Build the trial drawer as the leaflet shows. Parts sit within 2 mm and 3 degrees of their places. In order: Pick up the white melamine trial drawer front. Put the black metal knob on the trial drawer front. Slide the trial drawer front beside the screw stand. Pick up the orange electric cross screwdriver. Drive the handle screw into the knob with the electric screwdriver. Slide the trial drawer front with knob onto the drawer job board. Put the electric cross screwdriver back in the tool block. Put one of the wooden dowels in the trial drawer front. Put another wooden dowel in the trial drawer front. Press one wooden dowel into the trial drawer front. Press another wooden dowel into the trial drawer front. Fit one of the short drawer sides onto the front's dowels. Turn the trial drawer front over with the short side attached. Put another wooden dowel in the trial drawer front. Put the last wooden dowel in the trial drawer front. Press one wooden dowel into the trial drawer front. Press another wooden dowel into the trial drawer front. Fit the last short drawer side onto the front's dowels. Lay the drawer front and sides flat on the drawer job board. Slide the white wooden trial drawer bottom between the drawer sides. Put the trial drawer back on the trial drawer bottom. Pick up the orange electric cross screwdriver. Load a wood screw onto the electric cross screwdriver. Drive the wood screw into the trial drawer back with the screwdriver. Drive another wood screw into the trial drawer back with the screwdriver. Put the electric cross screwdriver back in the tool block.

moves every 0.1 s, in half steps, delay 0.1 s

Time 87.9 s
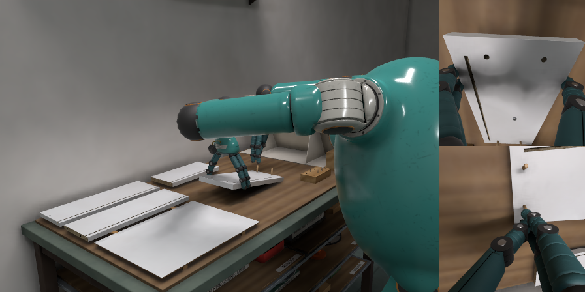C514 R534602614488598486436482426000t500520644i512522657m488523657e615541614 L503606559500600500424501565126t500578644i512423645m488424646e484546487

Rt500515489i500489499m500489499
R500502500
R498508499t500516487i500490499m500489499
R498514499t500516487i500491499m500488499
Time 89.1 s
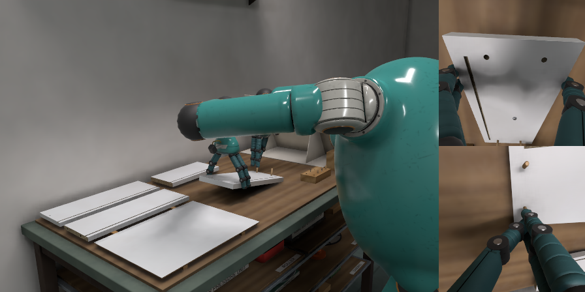C514 R533606614488598486436481426000t500519644i512522658m488522658e615543613 L503606559500600500424501564126t500578644i512423645m488424645e484545487

R501524498t500518484
R501524498t500519483i500488498m500492499
R501524498i500487498
Rt500519482i500486498
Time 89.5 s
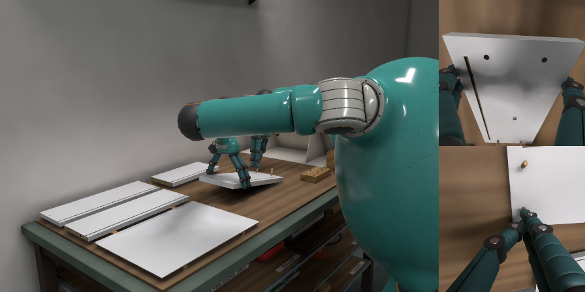C514 R533607613487598485436480426000t500518643i512520657m488521658e614544613 L503606559500600500423501564126t500578644i512423645m488424645e485546487

Rt500517483i500484497m500492499
Rt500519481i500482497
R503516500i500481496m500493499
R506496505i500481496m500494499
R511480502t500519482i500480495
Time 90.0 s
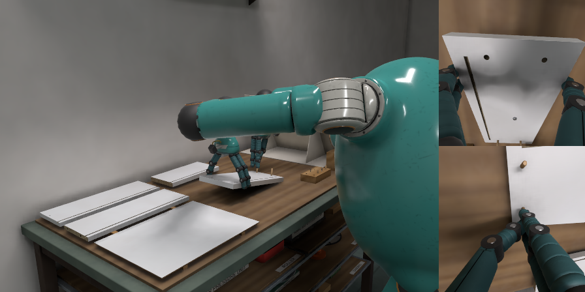C514 R533606613487598485436480426000t500517643i512519657m488520658e614544613 L503606559501600500423501564126t500578644i512423645m488424645e484546487

R523474491t500519481i500488498
R533478481t500519481i500497500
R539492473t500520480i500501500
R540500469t500519482e541492514
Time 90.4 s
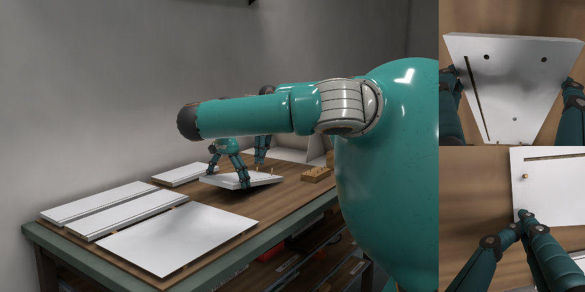C514 R537602611488598486436482426000t500516642i512518657m488519657e619542615 L503606559500600500424501565126t500578644i512423645m488424645e484546487

R541502467e539492513
R535500472t500519482e532496509
R517500486t500519483e516498503
R504502495t500521480
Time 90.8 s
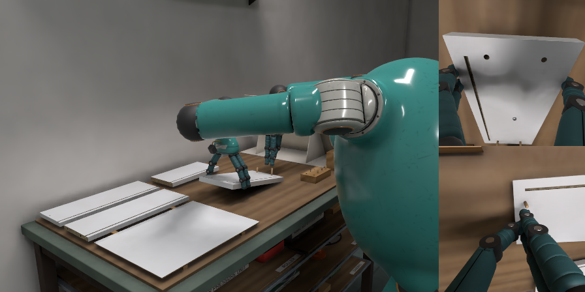C514 R546602605488598487436482426000t500516642i512519657m488519657e628540618 L503606559500600500424501565126t500578644i512423645m488424645e484546487

Rt500518484
Rt500521480
Rt500518483
Rt500519482
R498506499502500501500
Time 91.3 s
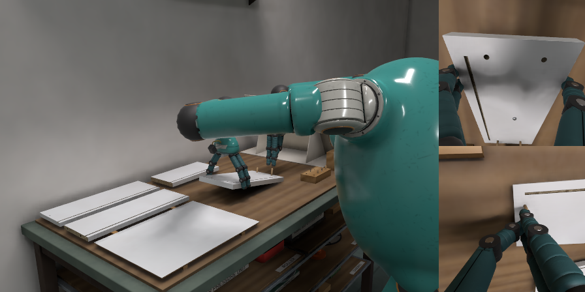C514 R547602604488598486436482426000t500516642i512519657m488519657e628540618 L503606559500600500424501565126t500578644i512423645m488424645e484546487

R498512496502500504500t500518484
R500514494t500521481
R500512497t500518483
R498512499t500519483
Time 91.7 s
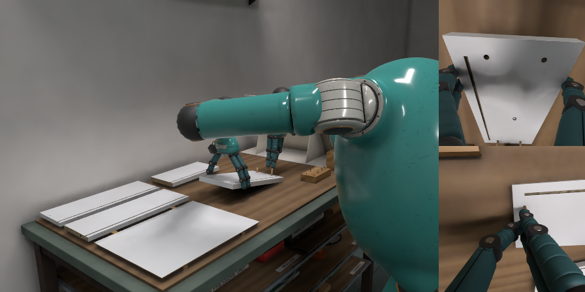C514 R546604604486598487436482425000t500516642i512519657m488519657e629541618 L503606559500600500424501565126t500578644i512423645m488424645e484546487

R498514499t500518484
R498516499
R500518497t500519482
R498520496t500521480
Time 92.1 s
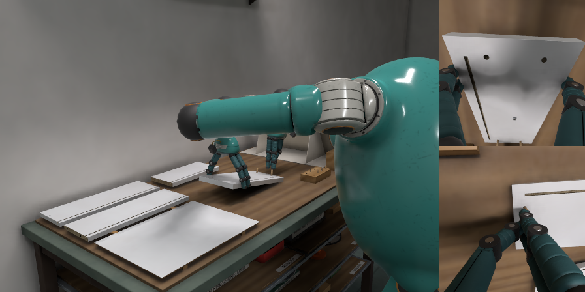C514 R546605603486598487436481426000t500516642i512519657m488519657e629542618 L503606559500600500424501565126t500578644i512423645m488424645e484546487

R498522496t500520482i500498500
R498524496t500518484i500497500
R500526497t500517484i500497500
R500528497i500496499
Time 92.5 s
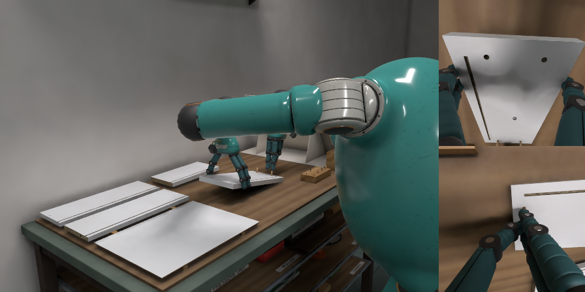C514 R546606603485598486436480426000t500516642i512518657m488519657e628543618 L503606559500600500424501564126t500578644i512423645m488424645e484546487

Ri500495499
hold
Ri500493499
Rt500520482i500492498
Rt500518483e491490498
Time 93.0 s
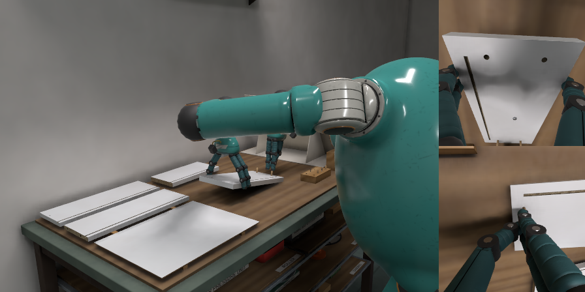C514 R546606603485598485436479426000t500515642i512517657m488518657e628543618 L503606559500600500424501564126t500578644i512423645m488424645e484546487

Rt500519483i500491498e487470500
Rt500518484e487462500
Ri500494499e486462498
Rm500496500e484464497
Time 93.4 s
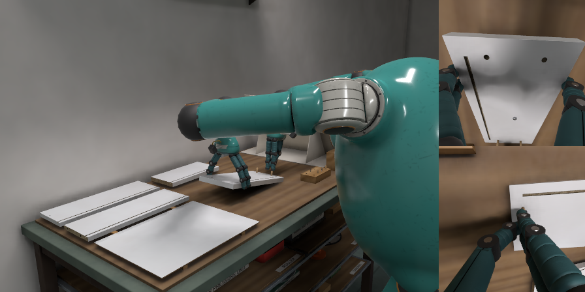C514 R545606603485598485437479426000t500514642i512515657m488517657e627537618 L504606559500600500423501564126t500578644i512423645m488424645e484546487

Ri500496499e483464496
Ri500497499m500497500e480464493
Rm500497500
Ri500497499e485492495
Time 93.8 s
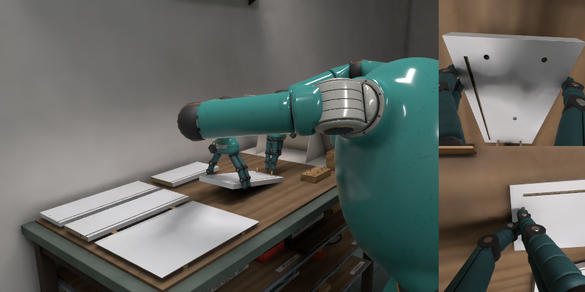C514 R545606603485598486437479426000t500515642i512516657m488518657e625527617 L504606559500600500423501564126t500578644i512423645m488424645e484546487

Ri500498499
Rt500520482i500498499
Ri500499500
Ri500500499
Rt500520482i500501500e487496497
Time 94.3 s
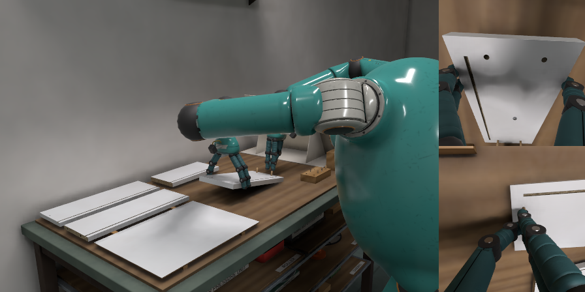C514 R545606603485598486436479426000t500516641i512517657m488518657e625525617 L504606559500600500423501564126t500578644i512423645m488424645e484546487

Rt500520482i500502500e478478492
Re472466487
Rt500517484i500503500e469464484
Rt500521481e467466483
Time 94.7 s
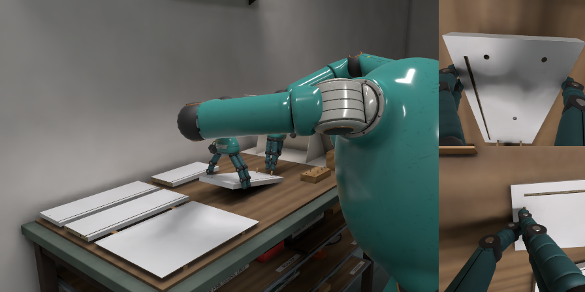C514 R545606603485598486437479425000t500516641i512518657m488519657e623520616 L504605559500600500423501564126t500578644i512423645m488424645e484546487

Rt500517484i500504500e464466480
Rt500518483i500505500e466468478
R500526497i500505500e466472478
Rt500521481i500506500e473484485
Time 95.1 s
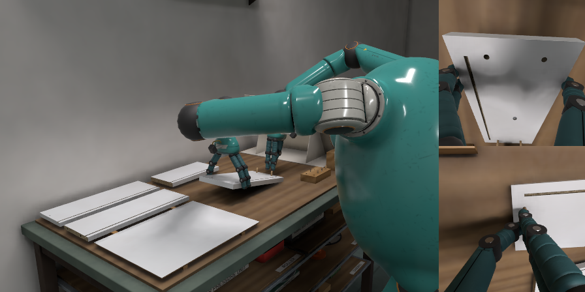C514 R545606603485598486437480425000t500516641i512518657m488519657e618511612 L504605559500600500423501564126t500578644i512423645m488424645e484546487

Rt500518484i500507500
Ri500508500
Ri500506500
Rt500520481
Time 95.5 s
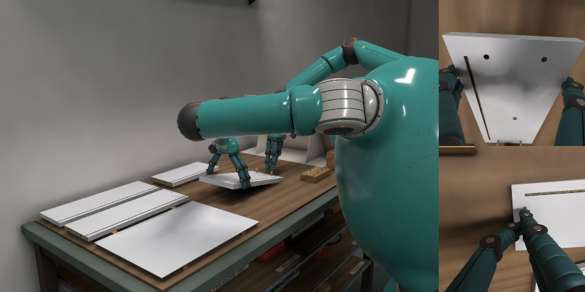C514 R545606603485598486437480425000t500517641i512519657m488519657e617509611 L503606559500600500423501564126t500578644i512423645m488424645e484546487

R501522498501502498500t500517484
R502514507495500503500t500518483
R503506515487498512500t500516485i500506500
R499506526480498520500t500517484i500506500
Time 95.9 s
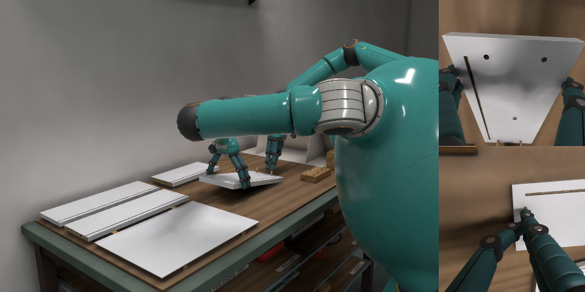C514 R546607604483597482438475426000t500518641i512521657m488520657e618510612 L503606559501600500423501564126t500578644i512423645m488424645e484546487

R497510531475498523500t500516485i500502500
R496516529472496523500t500519483i500498500
R497520521476496522500t500516485i500497500
R497526510485498514500t500516486i500497500
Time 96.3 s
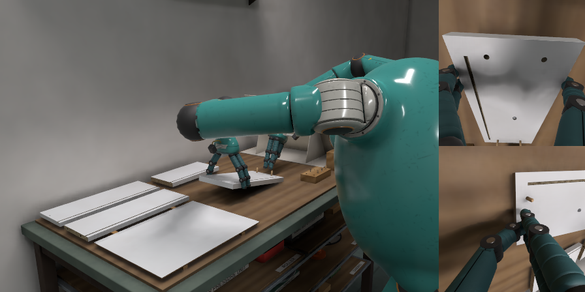C514 R545609610468587464446452432000t500518641i512520658m488520658e628522617 L503605559500600500424501565126t500578644i512423645m488424645e484546487

R494528498t500516485m500495499e494524500
R492524493t500515486e489510498
R495518496t500516484e493508499
R500518497t500516485m500498500e496510499
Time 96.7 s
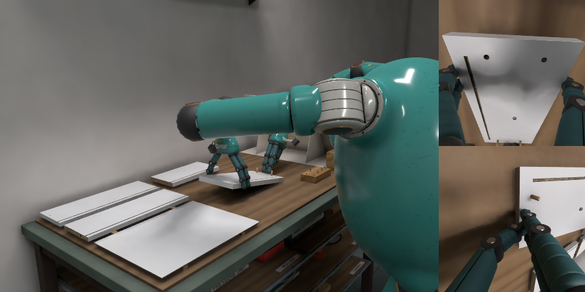C514 R543613610465584460448447433000t500519640i512520658m488520657e629529618 L503606559500600500424501565126t500578644i512423645m488424645e484546487

R501514498t500516485
Rm500498500
R500512497t500515487i500494499m500495500
Ri500493499
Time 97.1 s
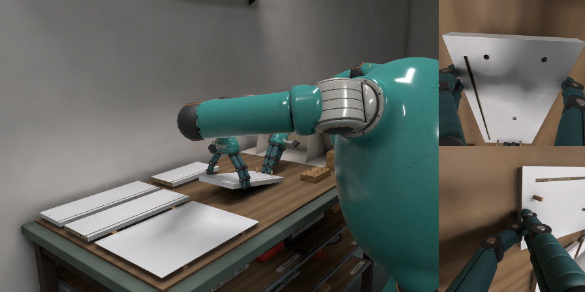C514 R543614610464584460448446434000t500520640i512522658m488522658e629530618 L503605559500600500424501565126t500578644i512423645m488424645e484545487

Ri500492499m500493499
Rt500514487m500492499
Rt500514487i500491499m500493499 Lt500492503i500505502m500505502
Rt500515487i500488498 Lt500499500i500501500m500501500
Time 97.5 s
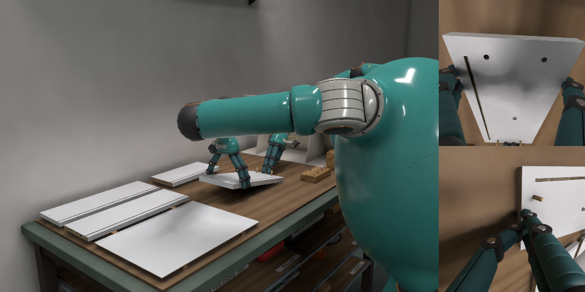C514 R543614610464584459448446434000t500519640i512521658m488521658e629530618 L503605559500600500424501565126t500578644i512423645m488424645e484546487

Rt500514488i500485497 Lt500501499i500499499m500499499
Ri500483497 Lt500503498i500497498m500497498
R501512498501500498500 Lt500503498i500496498m500496498
R501512498t500514488i500483497 Lt500507496i500493496m500493496
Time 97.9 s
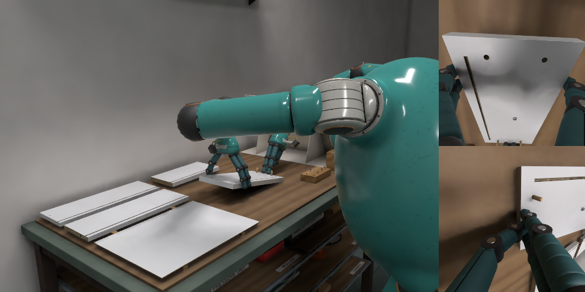C514 R543614610464584459448446434000t500519641i512520657m488521658e629530618 L503606559501600500424501565126t500581642i512421643m488422644e484546487

Ri500480496 Lt500511492i500489492m500488492
Rt500514487i500479496 Li500491493m500490493
Ri500477495 Lt500506495
Ri500477495 Lt500502499
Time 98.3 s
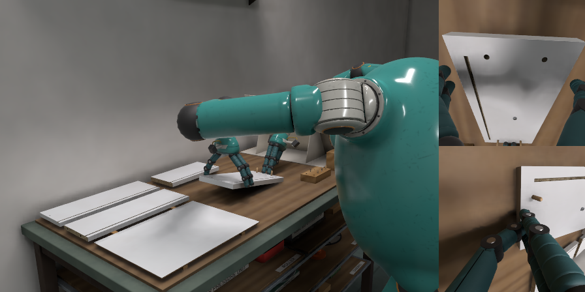C514 R543614610463584459448445434000t500518641i512519657m488520658e629530618 L503606559500600500424501565126t500590635i512411637m488411637e484546487

Rt500513488i500476494 L499490502
Rt500515486 L497464500
Ri500477495 L481450492
Rt500514487 L446462474
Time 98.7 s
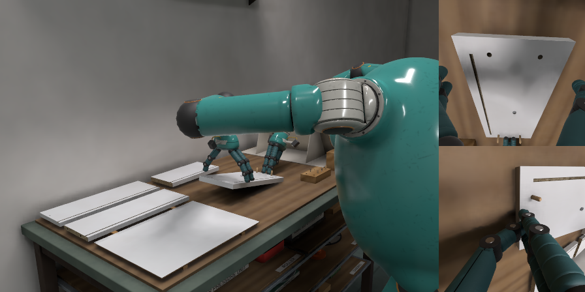C514 R543614609463584459449445434000t500518641i512518657m488520657e629530618 L503600559500600500424500565126t500592635i512409635m488410636e484544486

Rt500514486 L415482458
Rt500515486 L398498447
Rt500517485i500478495 L392506444
Ri500479495 L391508446499502502500
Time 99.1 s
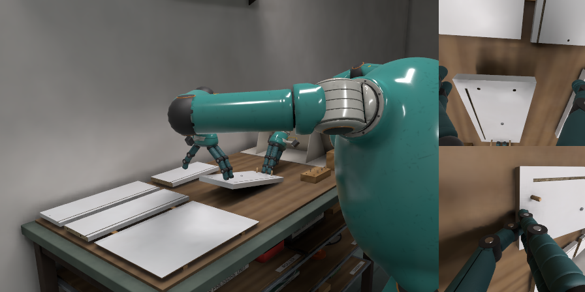C514 R543614609463584459449445434000t500516641i512517657m488519657e629530618 L484597549501600500424501565126t500592635i512409635m488410636e481540476

Rt500518484i500480496 L389508445
Rt500518485 L389510445
L392510444
Ri500482496 L392508444
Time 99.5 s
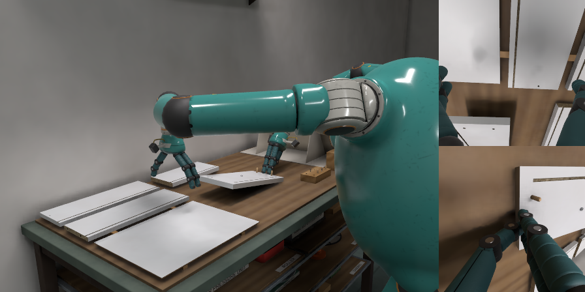C514 R543614609463584459449445434000t500517641i512517657m488519657e629530618 L460599537500600500424501565126t500592635i512409635m488410636e479539465

Rt500517485i500482496 L391508446
Rt500517484i500483496 L392508447
Rt500514486 L413506457
L457502479
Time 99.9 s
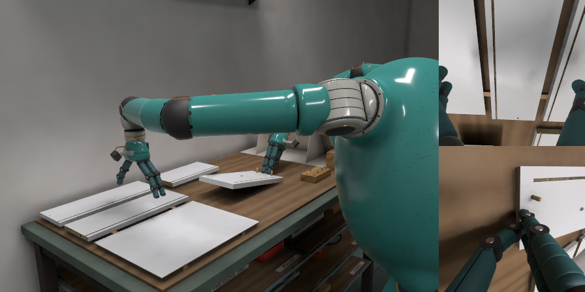C514 R543614609463584459449445434000t500518640i512518657m488520657e629530618 L436600525501600500424500565126t500592635i512409635m488410636e479539463

Rt500518484i500482496 L490500497
Rt500515487i500482496
Ri500481496
Ri500480495
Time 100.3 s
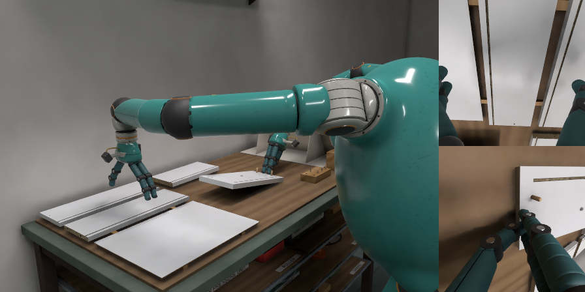C514 R543614609463584459449445434000t500518640i512518657m488520657e629530618 L433600523500600500424500565126t500592635i512409635m488410636e479539464

L499502502
Ri500479495 L497504503
hold
Ri500478495
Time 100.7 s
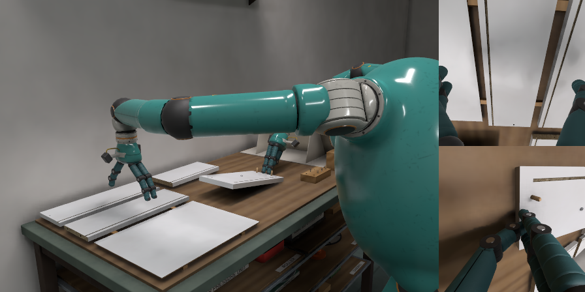C514 R543614609463584459449445434000t500518640i512518657m488520657e629530618 L433601523500600500424500565126t500592635i512409635m488410636e479539464

Rt500513488
Rt500515487i500477494
Rt500513489m500495499
Rt500514489 Li500501500
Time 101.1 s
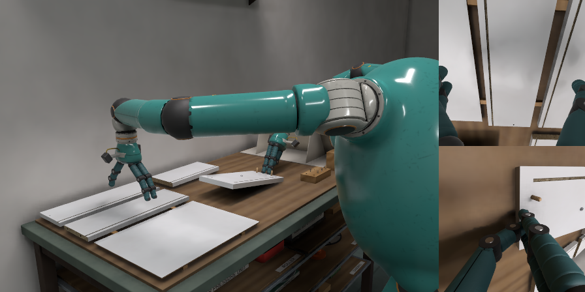C514 R543614609463584459449445434000t500518641i512518657m488520657e629531618 L433601523500600500424500565126t500592635i512409635m488410636e479539464

Rt500515488i500477494 Lt500496503i500504503m500504503
Rt500513489i500477494 Lt500491507i500509507m500509507
Rt500514488i500489498 Lt500486509i500514509m500514509
Rt500515487i500497500 Lt500487508i500514509m500514509
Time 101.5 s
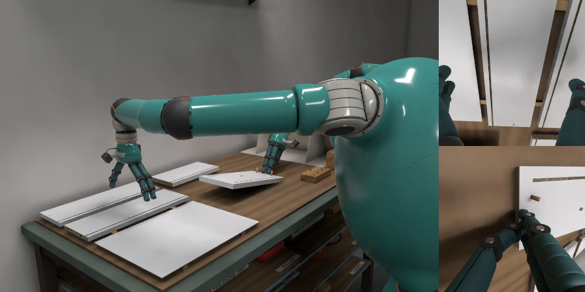C514 R543614609463583459449445434000t500518641i512517657m488519657e629531618 L433601523500600500424500565126t500587639i512414639m488414639e479539464

Rt500517484i500498500 Lt500491505
Rt500513489i500496499 Li500505503m500505503
Rt500516487i500493499
Rt500515488i500491499
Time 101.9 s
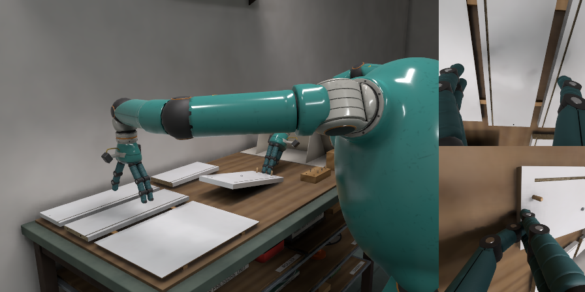C514 R543614610463584459449445434000t500518640i512520657m488521657e629531618 L433601523500600500424500565126t500576645i512426646m488425647e479539464

Rt500515488i500491499m500494498 L499510502
Rt500514489i500490498m500494498 L499530502501500498500
Rt500515488i500489498m500494498 L499548504
Rt500514489i500487498m500494497 L499554504500500497500
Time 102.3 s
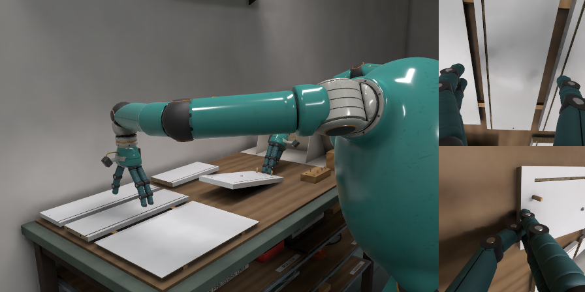C514 R543614610463584459449445434000t500518641i512520657m488521657e629530618 L433605524500600501424500565126t500575646i512426646m488426647e479541464

Rt500513490i500487497 L499548502500500497500
Ri500486497m500494498 L499540502
Rt500513490i500485497 L500530500
Rt500514488 Lt500497501
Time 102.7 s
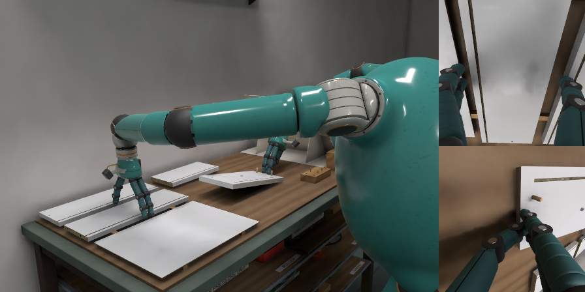C514 R543614609463584459449445434000t500521640i512520657m488519656e629530618 L433612525500600502424499565126t500579644i512426646m488426647e479545466

Rt500510492i500493499 L500522497t500490502i500506500m500505500
Rt500512491i500491499m500491499
Ri500489498m500495500 Li500505500m500505500
Rt500510493i500486497m500492499 Lt500488503m500504500
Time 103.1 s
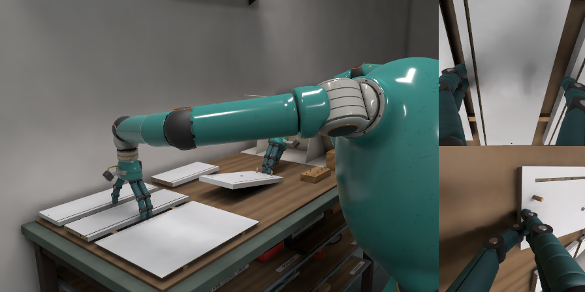C514 R543614610463584459448445434000t500521640i512522658m488520657e629531618 L432613525498600504424496565126t500580642i512431646m488430647e479546465

Rt500510492i500482495m500494500 Li500499500m500505500
Rt500511491i500484496 Lt500487504i500499500m500500499
Rt500513489i500491499 Lt500487504m500499500
Rt500509492i500495500 Lt500487504
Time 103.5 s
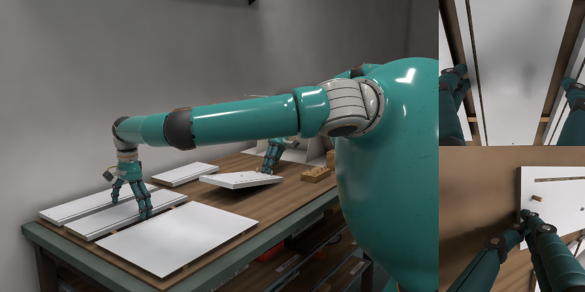C514 R543614610463584459448445434000t500522640i512520657m488522658e629531618 L432613525498600504424496565126t500579641i512430646m488433646e479546465

Rt500510491i500494500m500494499 Lt500487504
Rt500508493i500496500 Lt500487504
Rt500511491i500492499m500494499 Lt500486504
Rt500511492i500487498m500492498
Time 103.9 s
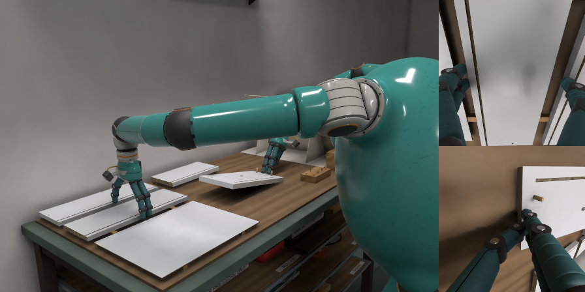C514 R543614610463584459448445434000t500521640i512522658m488523658e629531618 L432613525498600504424496565126t500579641i512430646m488431647e479546465

Rt500512491i500485497m500493499 Lt500488505i500503501m500503501
Rt500510493i500485496m500492499 Lt500477508i500512503m500512503
Rt500511492 Lt500463508i500523504m500523504
Rt500508494 Lt500449506i500532503m500532503
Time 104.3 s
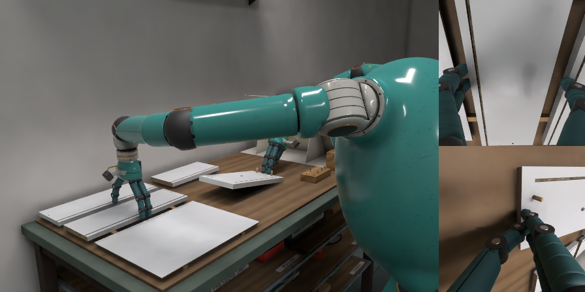C514 R543614610463584459449445434000t500522640i512521657m488522657e629531618 L432613525498600504424496565125t500578642i512435648m488436648e479546465

Rt500509492i500491499 Li500526502
Rt500509491 Lt500460502i500521501m500521500
Rt500508493i500492500 Lt500466503i500517501m500517501
Rt500508492i500493500 Lt500471503i500513501m500513501
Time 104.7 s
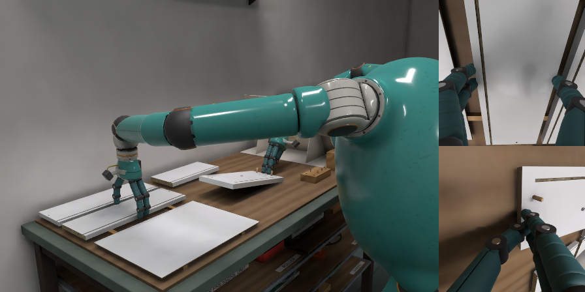C514 R543614610463584459448445434000t500522640i512522657m488522657e629531618 L432613525498600504424496565107t500568646i512443649m488443649e479545465

Rt500508493 Lt500474503i500510501m500510501
Rt500510492i500494499 Lt500476503i500508500m500509500
Rt500512491i500492498 Lt500481503i500504500m500505500
Rt500514489i500490497 Lt500487503i500501500m500501500
Rt500510493i500489497 Lt500492502i500497499m500497499
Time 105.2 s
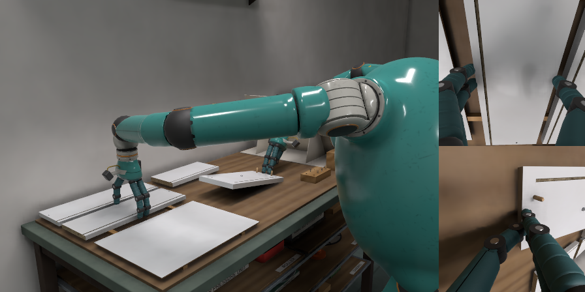C514 R543614610463584459449445434000t500521641i512522658m488522657e629531618 L432613525498600504424496565109t500568645i512442649m488442649e479546465

Rt500510493i500487496 Lt500496502i500498500m500498500
Rt500513490i500485495 Lt500499500i500501500m500501500
Rt500509492i500489497 Lt500500501i500500501m500500501
Rt500510492i500492499 Lt500500501i500499501m500499501
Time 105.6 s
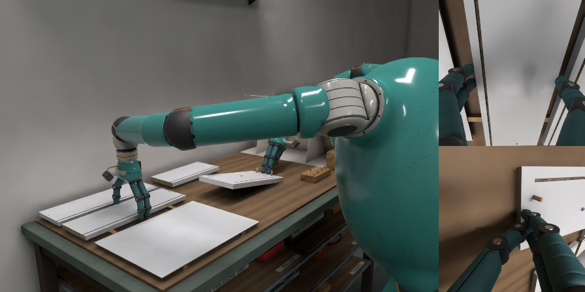C514 R543614610463584459448445434000t500524640i512521656m488523657e629531618 L432614524499600503424498565114t500571644i512440648m488440648e479546465

Rt500507494i500491500 Lt500501501i500498501m500498501
Ri500492500 Lt500504500i500494500m500494500
Rt500509493i500493500 Lt500505500i500490499m500490499
Rt500508493i500494500 Li500490498m500490498
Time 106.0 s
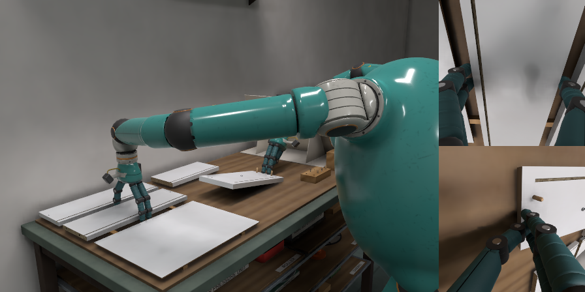C514 R543614610464584459448445434000t500523640i512522657m488523657e629531618 L433615524501600501424500565122t500575644i512436649m488436649e480547467

Rt500510492 Lt500500501i500493498m500493498
Ri500495500 Lt500498501
Rt500510492 Lt500497501i500496499m500497499
Ri500492499 L500506500i500497499m500497499
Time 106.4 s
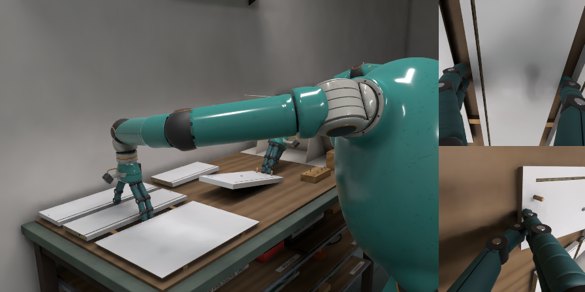C514 R543614610464584459448446434000t500522641i512523658m488523657e629530618 L433615524502600501424501565126t500577645i512428647m488428647e480547467

Ri500490498 L500508500t500494500i500503499m500503499
Ri500488497
Rt500511493i500486496 Lt500498500
Ri500485495 Lt500502501i500504500m500504500
